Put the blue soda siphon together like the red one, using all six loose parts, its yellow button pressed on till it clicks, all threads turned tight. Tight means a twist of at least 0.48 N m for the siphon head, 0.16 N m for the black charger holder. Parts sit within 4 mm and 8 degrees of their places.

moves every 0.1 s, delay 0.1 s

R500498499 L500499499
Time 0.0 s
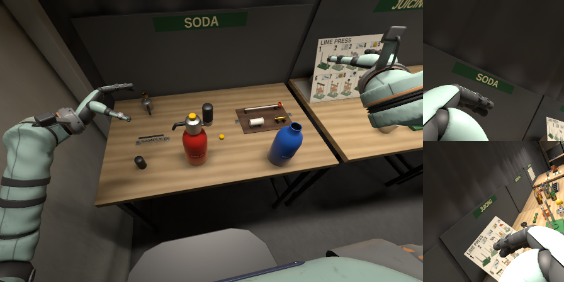C554 R580548345472527592596503528080t513490603i518589604m503590605e629523260 L449574335596521517512520403081t513510603i518411604m503411605e401607242 E489551

E510496
E535488
E564478
E581473
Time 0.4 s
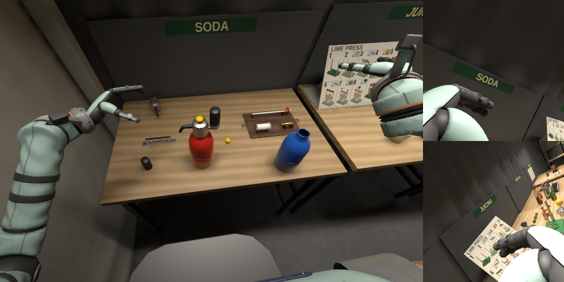C551 R593549334484527595599503516080t513490603i518589604m503590605e632524244 L462575340598521505500520402081t513510603i518411604m503411605e404608253 E496548

E577474
L499498499 E552483
hold
hold
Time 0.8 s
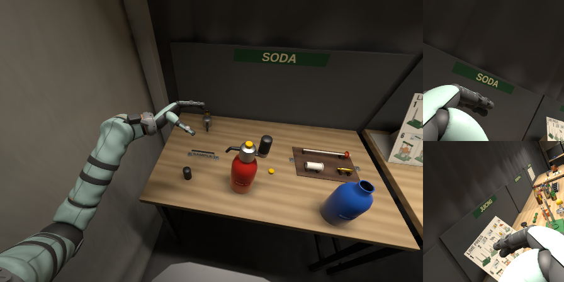C546 R618551305509527596599503490080t513490603i518589604m503590605e632526208 L493577345596521479475520405081t513510603i518411604m503411605e414610277 E511543

hold
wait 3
R499499498
R505501495499503500500
R519506487498509502500
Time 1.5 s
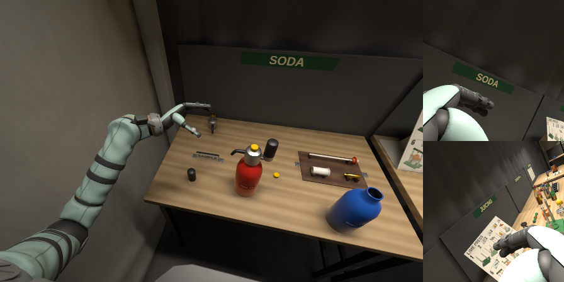C546 R619551303510527596599503489080t513490603i518589604m503590605e632526206 L494577345595521478474520406081t513510603i518411604m503411605e415610278 E512543

R536514475495516505500
R549526461490522508500e503531473
R552543450486526513500e503546470
R545564445483527521500e500558474
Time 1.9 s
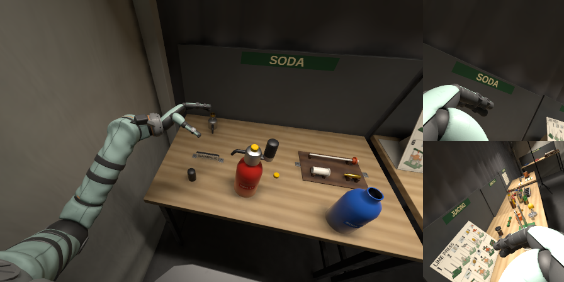C546 R637561290532540586592509462080t513490603i518589604m503590605e633540195 L494577345595521478474520406081t513510603i518411604m503411605e415610278 E512543

R526583452485526530500e497563482
R504587475496526535500e497561503
R486580499504528534500e499554521
R473570513505527531500e498547532
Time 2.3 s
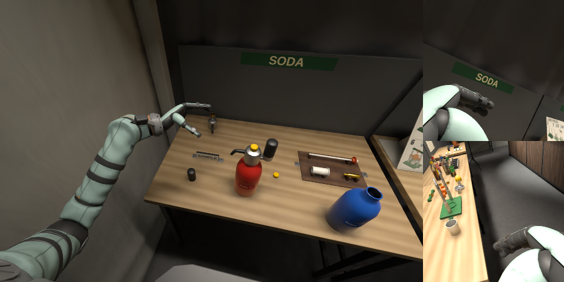C546 R646597275537566565558538429080t513490603i518589604m503590605e631566195 L494577345595521478474520406081t513510603i518411604m503411605e414610278 E512543

R464560518503524527500e497538536
R460549519500519521500e496530537
R461537517498514516500e495523535
R468524513497510511500e496516528
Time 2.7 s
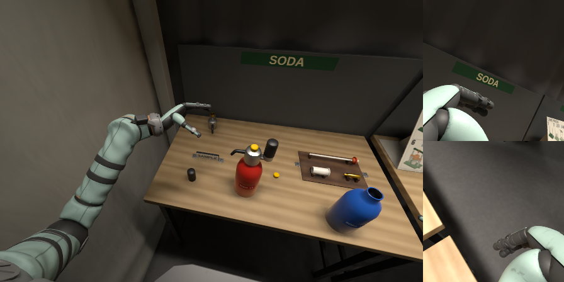C546 R630624282531577556515554417080t513490603i518589604m503590605e630581210 L494577345595521478474520406081t513510603i518411604m503411605e414610277 E512543

R478514508498506507500
R489506503499502504500
hold
hold
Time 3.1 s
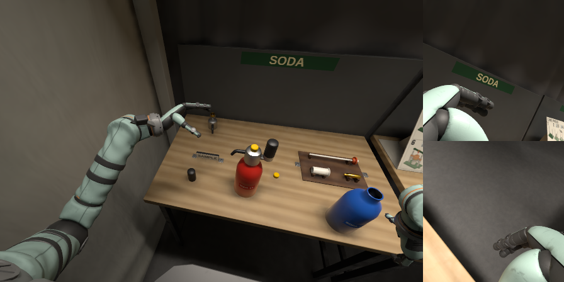C546 R623630285529581551503552415080t513490603i518589604m503590605e629583215 L494577345595521478474520406081t513510603i518411604m503411605e414610277 E512543

hold
hold
R499498499 L499499499
R499497499
hold
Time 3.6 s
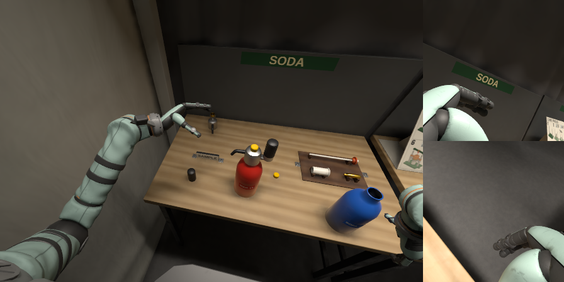C546 R623630285528581551503552415080t513490603i518589604m503590605e629583215 L494577345595521478474520406081t513510603i518411604m503411605e414610278 E512543

R499497499
hold
hold
B501499500
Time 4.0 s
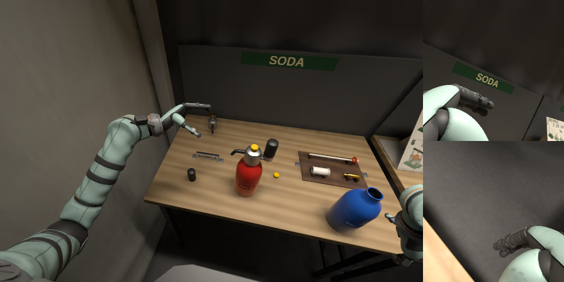C546 R622629285528581551503552415080t513490603i518589604m503590605e629583215 L494577345595521478474520406081t513510603i518411604m503411605e414610277 E512543

B506493500
B514482499
B524471498
B531463498
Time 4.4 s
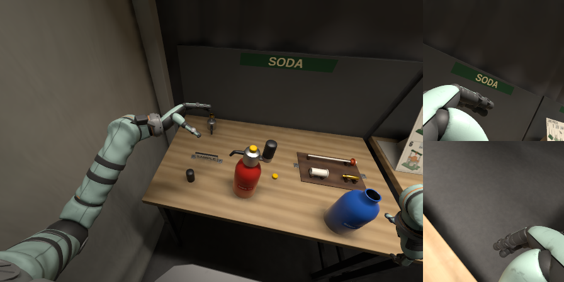C546 R624628286529581551504553415080t513490603i518589604m503590605e632583217 L495577345595520478474521406081t513510603i518411604m503411605e417610279 E512543

B534459498
B533460499
B529466499
R495495496 B521475499
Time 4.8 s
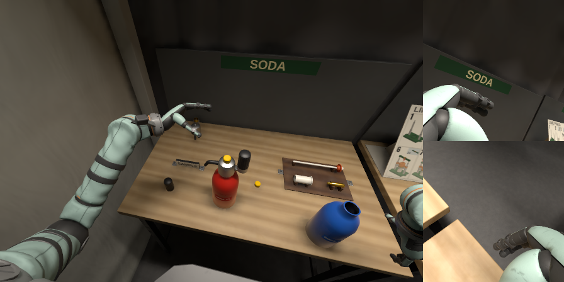C546 R622630285528582551503552415080t513490603i518589604m503590605e627583214 L494577345595521478474520406081t513510603i518411604m503411605e413610277 E512543

B511487499
hold
R495495497500500499500
hold
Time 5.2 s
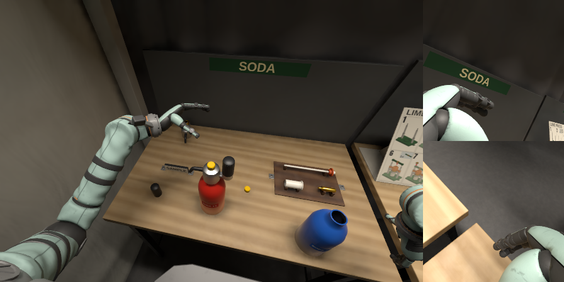C546 R621629284528581551503552415080t513490603i518589604m503590605e628582214 L493577344595521478474520406081t513510603i518411604m503411605e413610276 E512543

hold
hold
hold
hold
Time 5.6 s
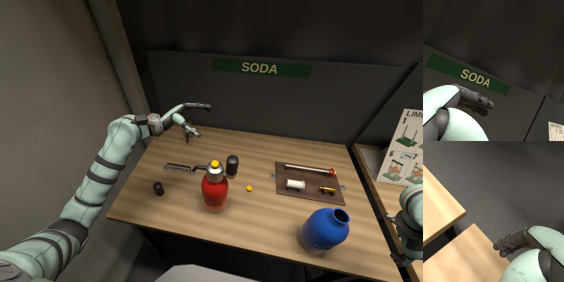C546 R623629285528581551503552415080t513490603i518589604m503590605e629583215 L494577345595521478474520406081t513510603i518411604m503411605e414610277 E512543

hold
hold
hold
R499502500e506489504 L500502500e491497503
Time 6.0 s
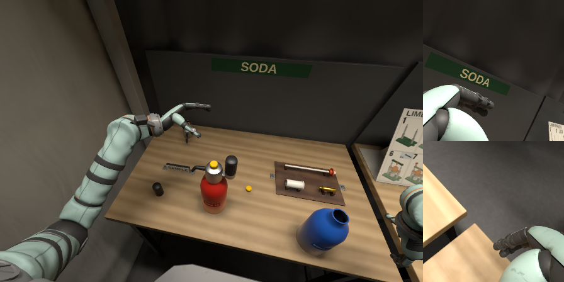C546 R623629285528581551503552415080t513490603i518589604m503590605e629583215 L494577345595521478474520406081t513510603i518411604m503411605e415610277 E512543

R500510500e515476508 L501510500e477495506
R500518499e516475511 L499518500e471498508
R500522499e513483512 L498523500e473502508
R499521499e509490512 L499522500e478503508
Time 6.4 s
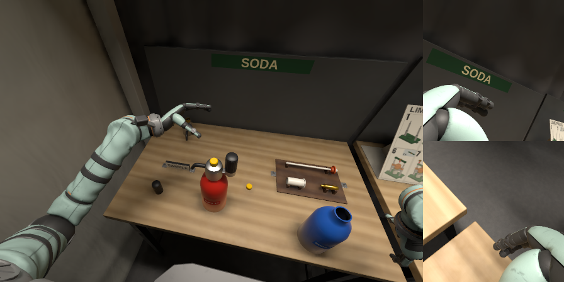C547 R622630283529581551504552415080t513490603i518589604m503590605e634568218 L494578343595521478474520406081t513510603i518411604m503411605e403604278 E512543

R499517499e506493511 L499517499e481502509
R500510499e505492509 L499509497e483499509
R500501499e503491506 Le488495507
L499497498
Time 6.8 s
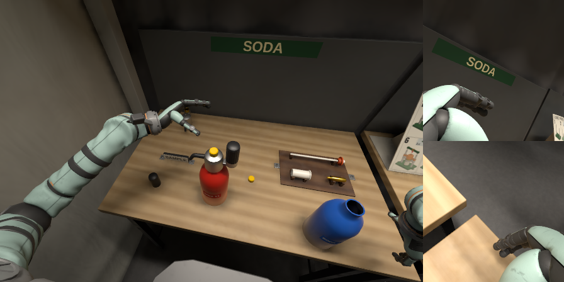C548 R622628280529581551504552415080t513490603i518589604m503590605e636557217 L493576340595521478474520406081t513510603i518411604m503411605e396595277 E512543

R499498498
hold
hold
hold
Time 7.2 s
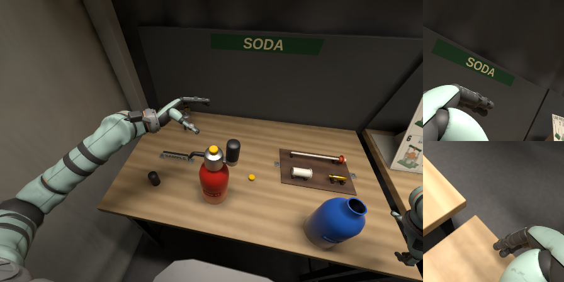C549 R621627279528581551504552415080t513490603i518589604m503590605e636555218 L493575339595521478474520406081t513510603i518411604m503411605e395593278 E512543

Ri499500500m500492500
Ri497500500m500471494
Ri496500500m501454476
Ri496500500m502458464
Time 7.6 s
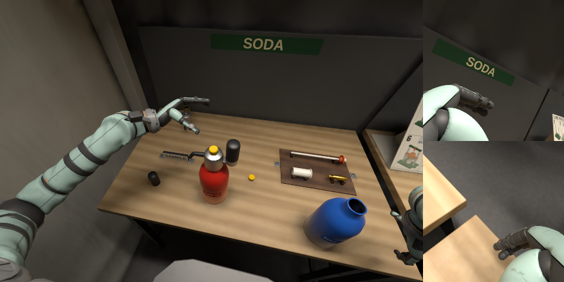C549 R621627279528581551504552415077t513490603i516589604m503570603e636555217 L493575339595521478474520406081t513510603i518411604m503411605e395594278 E512543

Rm503477467
hold
Rm500498493
Rm500499495
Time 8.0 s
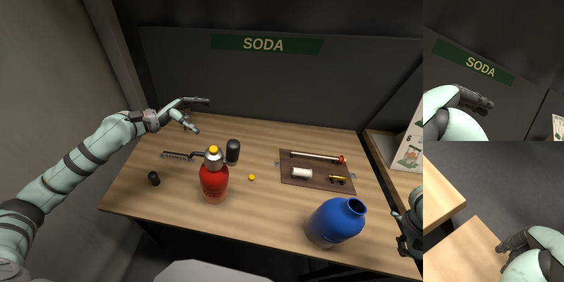C549 R621627279528581551504552415060t513489603i513588604m505537566e636555217 L493575339595521478474520406081t513510603i518411604m503411605e395594278 E512543

R499498500501501500500t500503501i500496501
R499495500502504500500t500509501i500490501m500500498
R498490501504509501500t500511501i500488500
R497482503507517503500t500512500i500491499
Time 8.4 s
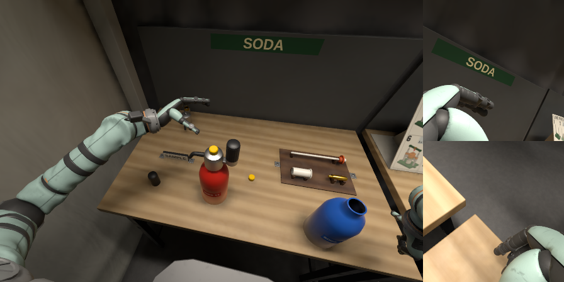C549 R621626280530580551499554416050t513495605i513580606m505536562e636554217 L493575339595521478474520406081t513510603i518411604m503411605e395594278 E512543

R496475506508524506500t500511500i500492500
R495471508508529509500t500505500i500495500
R495470509508531511500i500498500
R495471511507531513500t500509500i500492500m500500499
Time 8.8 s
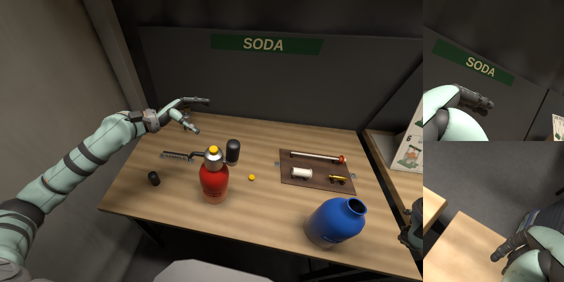C549 R620615283541578547463561430035t513506605i513570605m505537563e636546217 L493575339595521478474520406081t513510603i518411604m503411605e395594278 E512543

R495474512507531515500t500502500i500499500m500500499
R495476513506531516500t500504500i500495500
R496478513506530516500t500499500i500503500m500500501
R495482514505529517500t500499500m500500501
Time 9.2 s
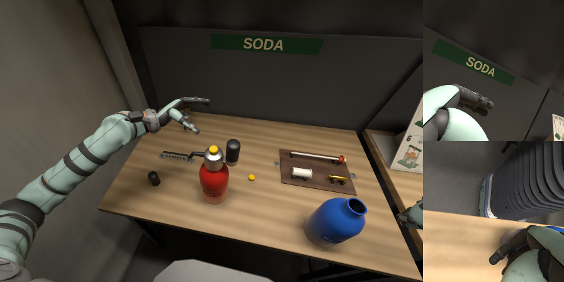C549 R618605288542584534424553463028t513510605i513566605m505537562e636540216 L493575339595521478474520406081t513510603i518411604m503411605e395594278 E512543

R494484516505529518500
R494487517504529518500
R494489517504529519500
R494492518503528520500
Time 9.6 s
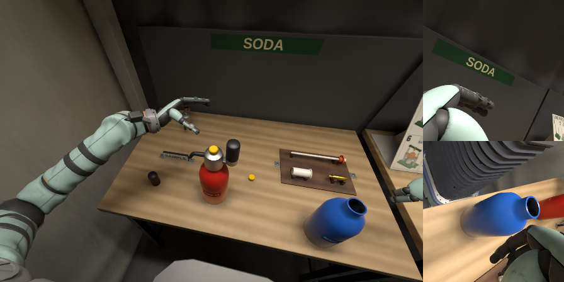C549 R615599295531592522405530506031t513509605i513569606m505537563e636540216 L493575339595521478474520406081t513510603i518411604m503411605e395594278 E512543

R494495518503528520500
R494497519502528520500
R493499520501528520500
R493503521501528520500
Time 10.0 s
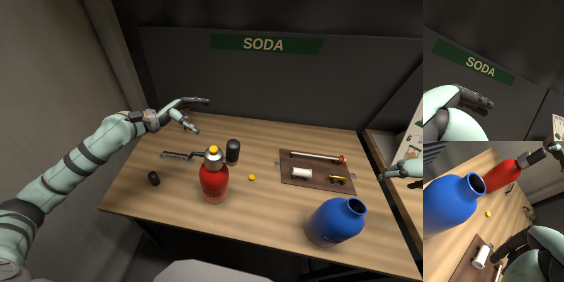C549 R612597302512598517410504543031t513509605i513569606m505537563e636542216 L493575339595521478474520406081t513510603i518411604m503411605e395594278 E512543

R493506521500528520500
R492509521499528520500
R491512522498528519500
R491516523497528519500
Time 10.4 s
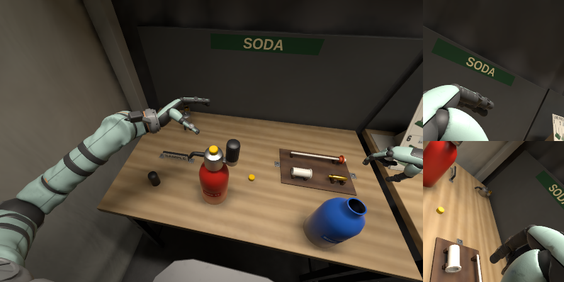C549 R609600312488598515439481577031t513509605i513569606m505537563e636548218 L493575339595521478474520406081t513510603i518411604m503411605e395594278 E512543

R490521524495528519500
R489527525493528518500
R488532525492527517500
R487534523490524515500e494511531
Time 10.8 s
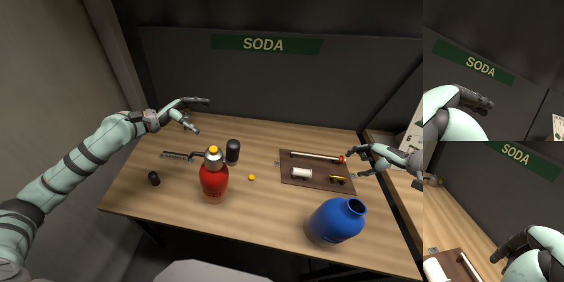C549 R603611325464592517489478597031t513509605i513569606m505537563e635557228 L493575339595521478474520406081t513510603i518411604m503411605e395594278 E512543

R486535519489519512500e492513531
R486533515490514508500
R487528510491509505500
R491519505493505503500
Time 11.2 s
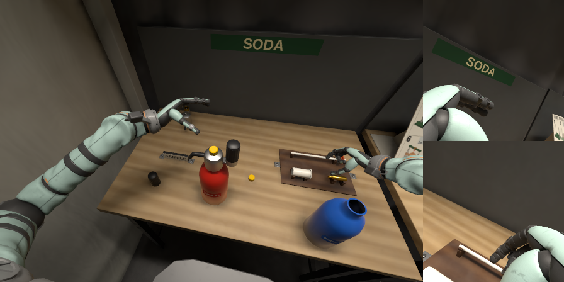C549 R597627333453587513518494598031t513509605i513569606m505537563e631563239 L493575339595521478474520406081t513510603i518411604m503411605e395594278 E512543

R494510502496502501500
hold
R499500498500500500500
hold
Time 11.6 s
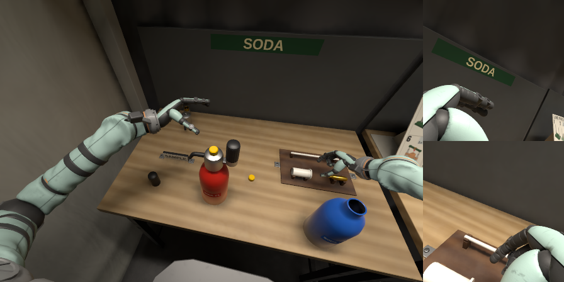C549 R595631334451587510521500598031t513509605i513569606m505537563e630565241 L493575339595521478474520406081t513510603i518411604m503411605e395594278 E512543

hold
R498501500
R496505501
R494510501500499500500
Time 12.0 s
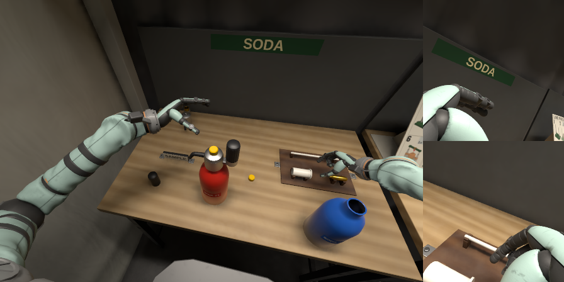C549 R595632334451587510521500598031t513509605i513569606m505537563e630566241 L493575339595521478474520406081t513510603i518411604m503411605e395594278 E512543

R492515502
R490517502
R490517502t500503500i500498500
R491514502
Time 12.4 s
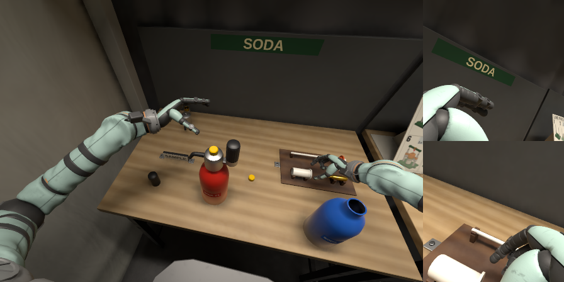C549 R591639335451586510520500598031t513509605i513569606m505537563e627572244 L493575339595521478474520406081t513510603i518411604m503411605e395594278 E512543

R493510501t500508499i500493499m500500498
R496504499t500501500i500499500m500500499
R498500499t500506499i500494499
Rt500499500i500501500m500500501
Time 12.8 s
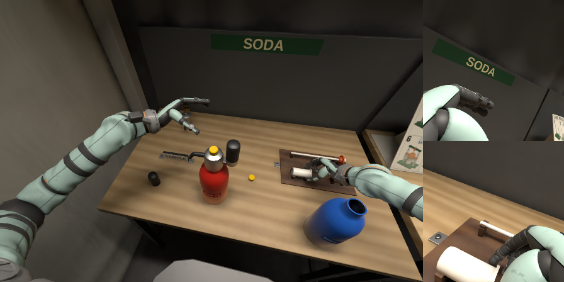C549 R589643336451587510520500598024t513514604i513565605m505537561e626575245 L493575339595521478474520406081t513510603i518411604m503411605e395594278 E512543

Rt500501500i500498500
Rt500503500i500496500
Ri500496500
Rt500504500i500496500
Rt500504500i500501500
